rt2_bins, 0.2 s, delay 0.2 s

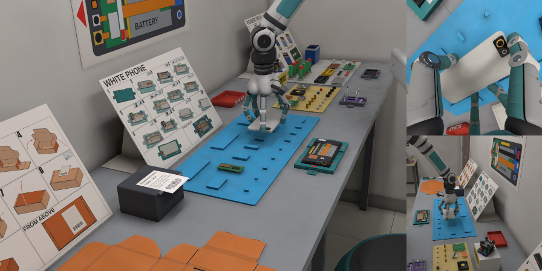R 557 43 66, -2 -3 -100, 94 -33 -1, 72, tips 0 -58 146, 92 -29 144, 21 31 146, -21 31 146, -90 -29 145. Base. Camera 519 1361 576, 16 -90 -39, -99 -15 -6

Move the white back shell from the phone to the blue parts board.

0 152 107 119 127 130 128 163 128 128 128 128 128 128 128 128 128 128 128 128 128 128 128 128 128 128
